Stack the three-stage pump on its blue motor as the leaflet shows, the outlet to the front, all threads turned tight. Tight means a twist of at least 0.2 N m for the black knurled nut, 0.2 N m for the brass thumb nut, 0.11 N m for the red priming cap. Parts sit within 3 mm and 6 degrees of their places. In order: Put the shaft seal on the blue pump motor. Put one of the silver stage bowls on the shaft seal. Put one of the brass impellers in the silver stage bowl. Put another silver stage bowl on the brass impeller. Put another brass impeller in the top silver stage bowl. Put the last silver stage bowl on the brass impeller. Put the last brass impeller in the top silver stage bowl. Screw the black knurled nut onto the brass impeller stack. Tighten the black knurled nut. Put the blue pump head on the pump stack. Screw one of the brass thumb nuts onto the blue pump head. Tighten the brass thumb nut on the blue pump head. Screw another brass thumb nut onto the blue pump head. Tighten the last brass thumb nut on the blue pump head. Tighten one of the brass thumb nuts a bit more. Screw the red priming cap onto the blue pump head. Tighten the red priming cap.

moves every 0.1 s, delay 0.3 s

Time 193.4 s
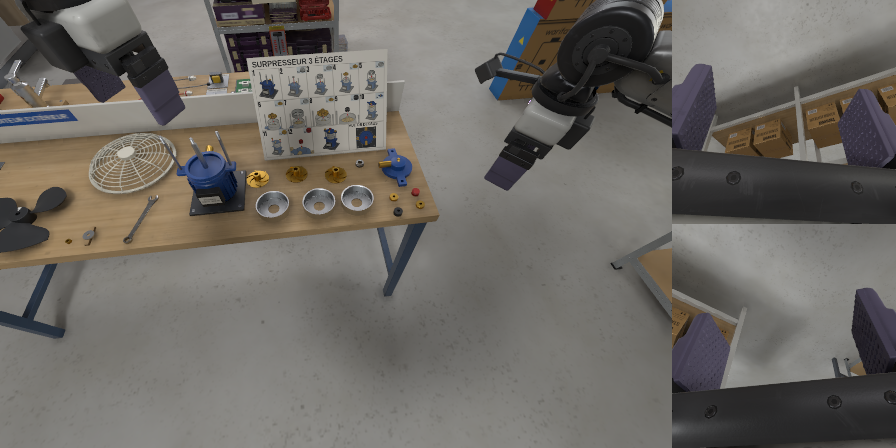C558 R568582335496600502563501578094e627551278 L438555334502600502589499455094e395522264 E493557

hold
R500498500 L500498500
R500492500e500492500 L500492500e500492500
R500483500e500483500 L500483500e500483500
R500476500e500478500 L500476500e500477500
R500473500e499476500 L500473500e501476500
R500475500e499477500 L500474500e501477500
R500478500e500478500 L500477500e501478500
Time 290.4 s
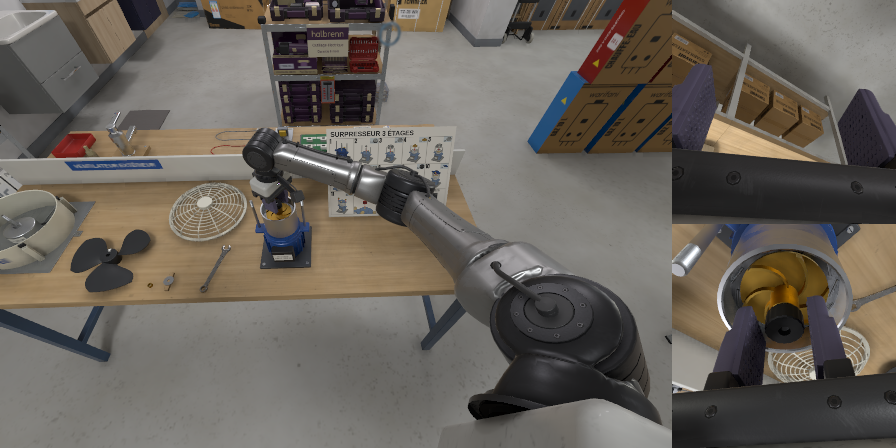C552 R462645381500600500466500406034e539607353 L387554237500600503588499548094e420521163 E438552

R500500500500440500500
R500500500500440500500
R500500500500440500500
R500500500500440500500
R500500500500440500500e501490504
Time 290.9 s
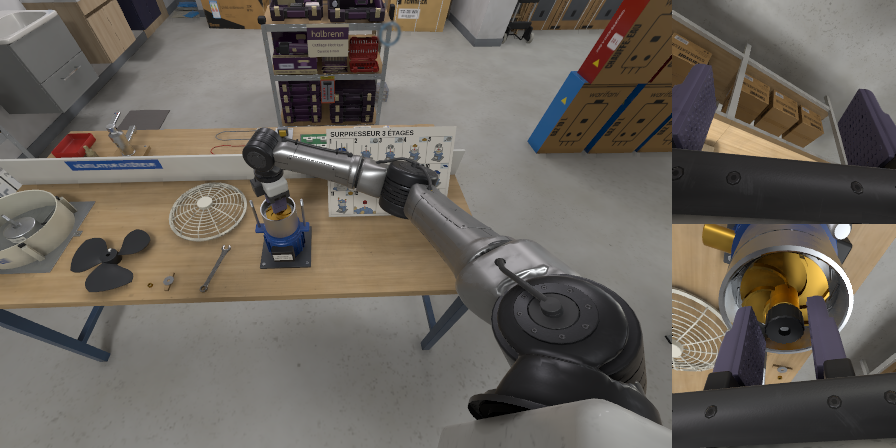C552 R462645381500600500570500428034e539603355 L387554237500600503588499548094e420521163 E438552

R500500500500440500500
R500499500500440500500
R500500500500442500500
R500500500500452500500
R500500500500466500466
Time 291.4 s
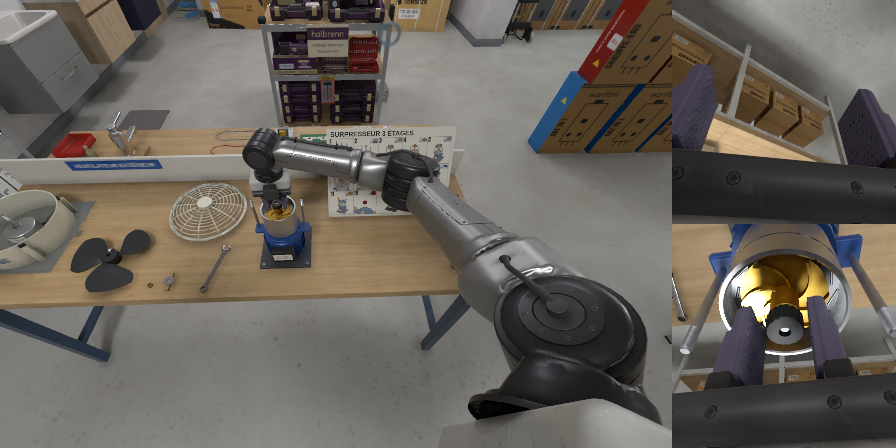C552 R462645381500600500595500531034e540599356 L387554237500600503588499548094e420521163 E438552

R500500500500482500500
hold
R500500500500499500500
hold
hold
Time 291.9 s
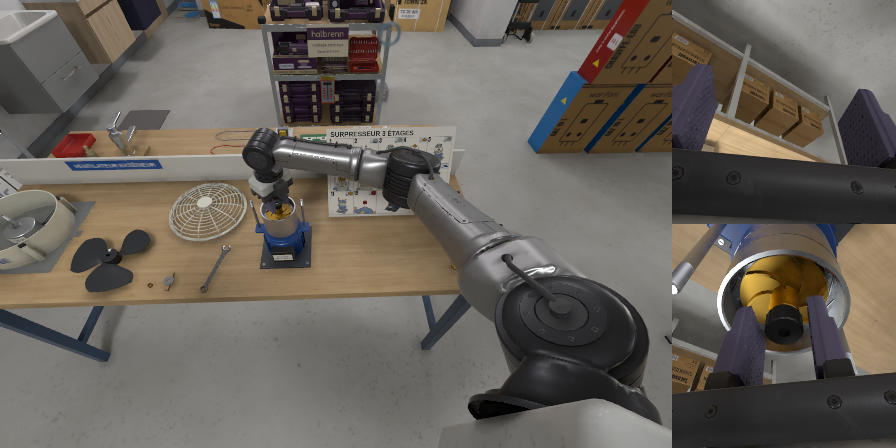C552 R462645381500600500566500575032e540598356 L387554237500600503588499548094e420521162 E438552

hold
hold
R500500500500519500500
R500500500500538500500
R500500500500551500500
R500500500500557500500
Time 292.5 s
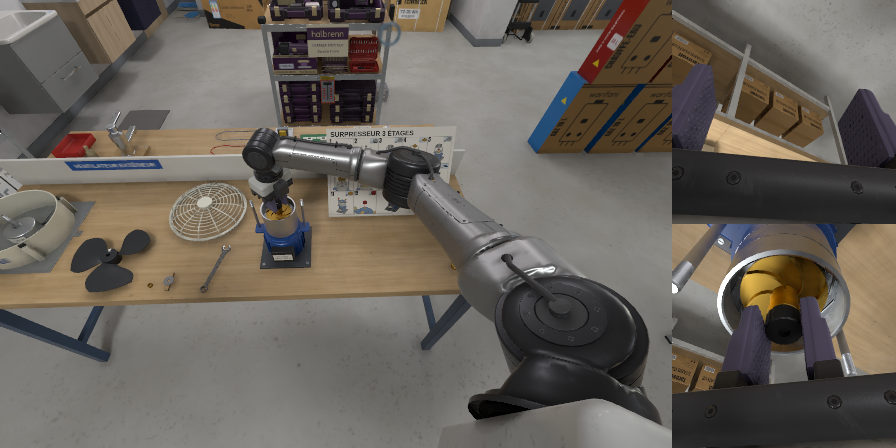C552 R462645381500600500573500568026e540598356 L387554237500600503588499548094e420521162 E438552

R500500500500560500500
R500500500500560500500
R500500500500560500500e500504498
R499500500500560500500
R499500500500561500500
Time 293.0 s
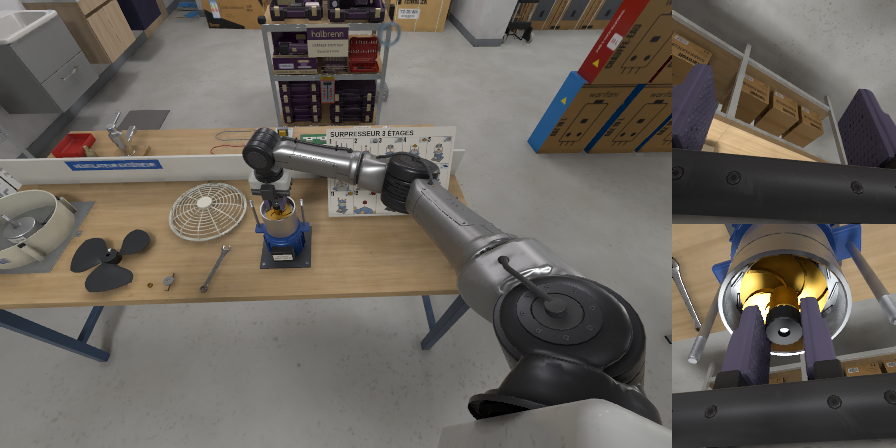C552 R462645381500600500596500472026e540601355 L387554237500600503588499548094e420521163 E438552

R499500500500561500500
R499500500500560500500
R499500500500560500500
R499500500500560500500
R499500500500560500500e497506497
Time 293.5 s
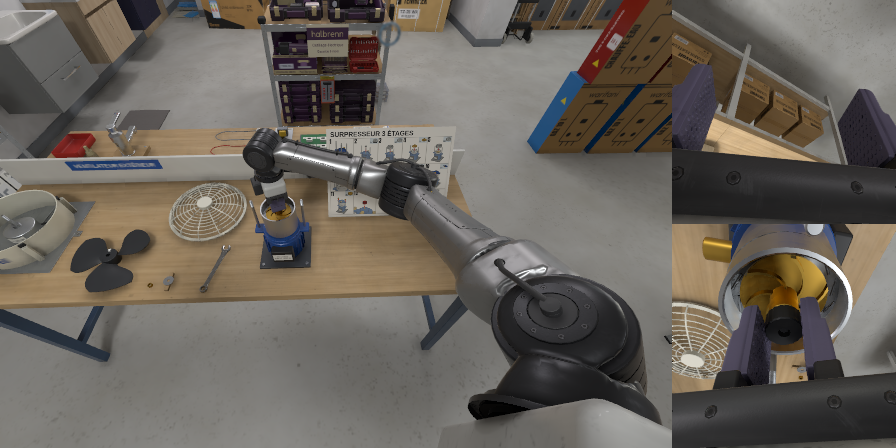C552 R462645381500600500517500401026e539605354 L387554237500600503588499548094e420521162 E438552

R499500500500560500500
R499500501500561500500
R499500501500561499500
R499500501500560499500
R499500501500560500500
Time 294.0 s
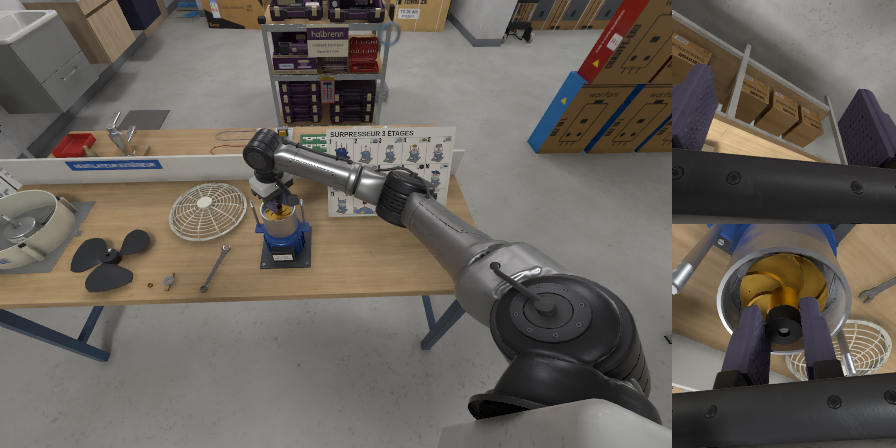C552 R462646381500600500419500442026e538609351 L387554237500600503588499548094e420521162 E438552

R499500501500560500500
R500500501500561500500e495508495
R500500501500561499500
R500500501500560499500
R500500501500558499500
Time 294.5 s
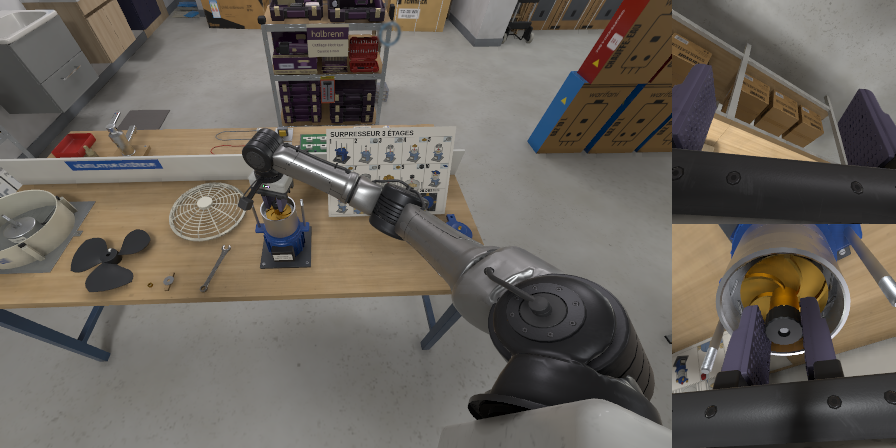C552 R462646381500600500412500548026e535615348 L387554237500600503588499548094e420521163 E438552

R500500501500548500500
R500500500500535500510
R500500500500519500508
hold
hold
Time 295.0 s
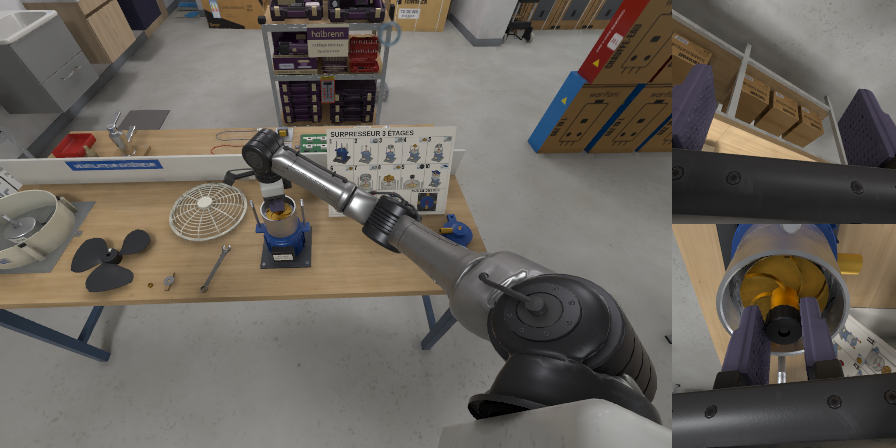C552 R462646381500600500486500599026e532620343 L387554237500600503588499548094e420521163 E438552

hold
hold
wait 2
R500500500500482500500
R500500500500462500500
R500499501500449500500e508487511
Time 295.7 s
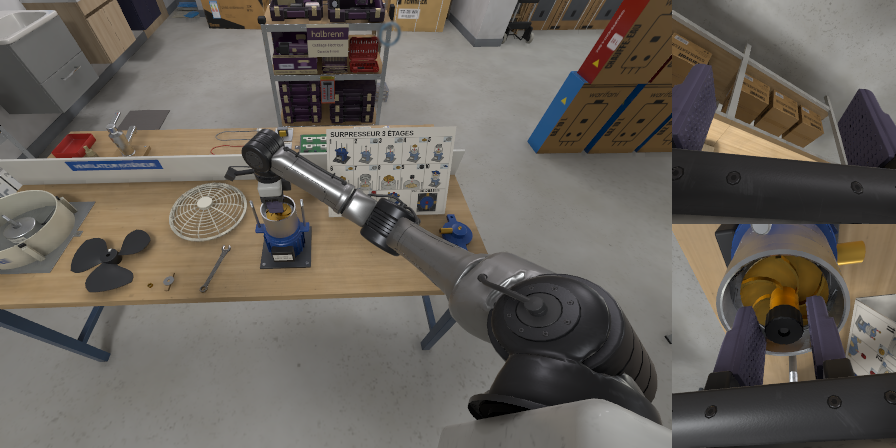C552 R462646381500600500491500600034e532620343 L387554237500600503588499548094e420521162 E438552

R500499501500443500500
R500500501500441500500
R500500500500440500500
R500500499500440500500
R500500500499439500500
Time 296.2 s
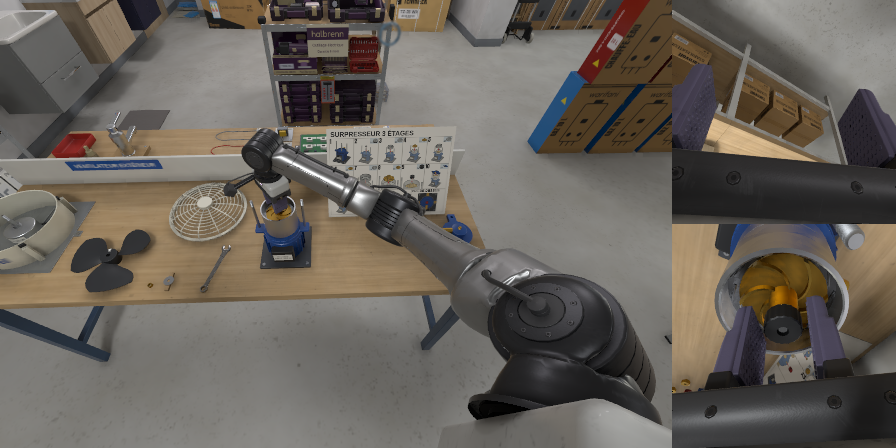C552 R462645381500600500422500563034e535615348 L387554237500600503588499548094e420521163 E438552

R500500500499439500500
R500499500500440500500
R500500500500440500500
R500500500500440500500
R500500500499440500500
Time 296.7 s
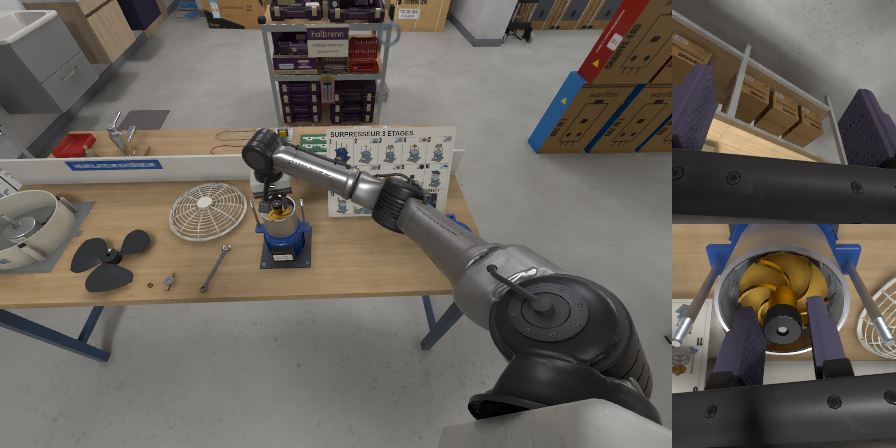C552 R462645381500600500409500458034e537609351 L387554237500600503588499548094e420521162 E438552

R500500500500440500500
R500499501500440500500
R500500500500440500500e503489505
R500500500500440500500
R500500500500439500500
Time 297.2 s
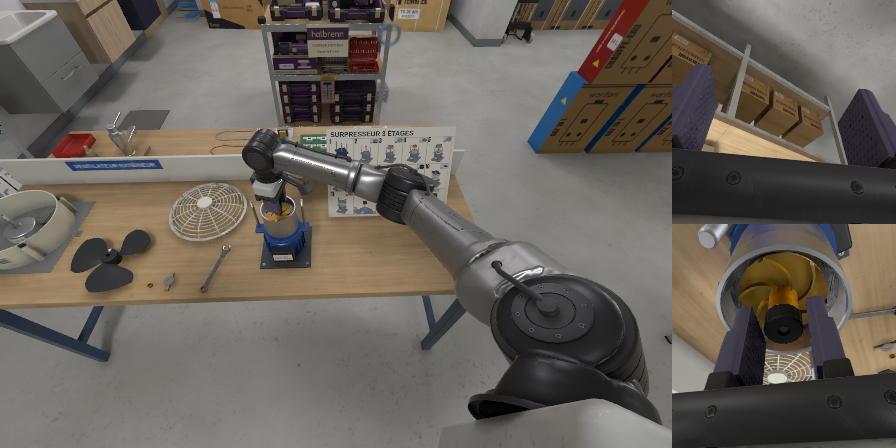C552 R462646381500600500498500400034e539605353 L387554237500600503588499548094e420521162 E438552

R500500500499439500500
R500500500499440500500
R500500500500440500500
R500500500500440501500
R500499500500440500500
